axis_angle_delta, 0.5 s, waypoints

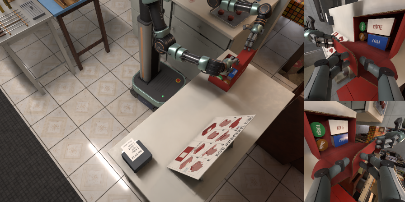R 584 -101 1042, 21 80 -56, -9 59 80, 23, tips 0 -21 146, 12 21 146, -12 18 146. L 586 70 1043, 19 -81 -56, 10 58 -81, 23, tips 0 21 146, 12 -21 146, -12 -18 147. Base. Camera 724 -1009 2024, -31 38 -87, 77 64 1

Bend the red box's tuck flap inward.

right position: 0.2 -3.2 1.0; rotation: 0.19 0.80 -0.58 22.2; gripper: 2.5; thumb: 0.0 0.0 0.0; index: 0.0 0.0 0.1; middle: 0.0 0.1 0.0
left position: 0.2 3.3 1.0; rotation: -0.17 0.80 0.57 21.5; gripper: 2.4; thumb: 0.0 0.0 0.0; index: 0.0 0.2 0.0; middle: 0.0 -0.1 0.0
base: 0.0 0.0 0.0
